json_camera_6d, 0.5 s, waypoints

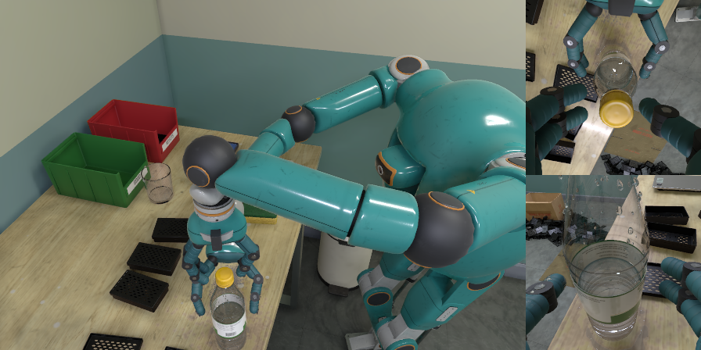R -69 251 769, 2 89 -46, -100 1 -1, 85, tips 0 -52 146, 12 50 147, -12 50 147. L -69 164 688, 1 78 63, 100 -5 5, 46, tips 0 32 146, 12 -31 146, -12 -31 146. Camera 778, -1 -78 -63
{"right": {"position": [-0.069, 0.251, 0.769], "rotation": [0.007, -0.456, -0.890, -1.000, 0.012, -0.014], "gripper": 0.085, "thumb": [0.000, -0.052, 0.146], "index": [0.012, 0.050, 0.147], "middle": [-0.012, 0.050, 0.147]}, "left": {"position": [-0.069, 0.164, 0.688], "rotation": [-0.072, -0.629, 0.774, 0.997, -0.052, 0.051], "gripper": 0.046, "thumb": [0.000, 0.032, 0.146], "index": [0.012, -0.031, 0.146], "middle": [-0.012, -0.031, 0.146]}}

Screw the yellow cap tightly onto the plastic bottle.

{"right": {"position": [-0.070, 0.206, 0.784], "rotation": [0.006, -0.456, -0.890, -1.000, 0.013, -0.013], "gripper": 0.084, "thumb": [0.000, -0.051, 0.146], "index": [0.012, 0.050, 0.147], "middle": [-0.012, 0.051, 0.147]}, "left": {"position": [-0.070, 0.130, 0.660], "rotation": [-0.072, -0.629, 0.774, 0.997, -0.052, 0.051], "gripper": 0.046, "thumb": [0.000, 0.033, 0.145], "index": [0.012, -0.032, 0.146], "middle": [-0.012, -0.031, 0.146]}}
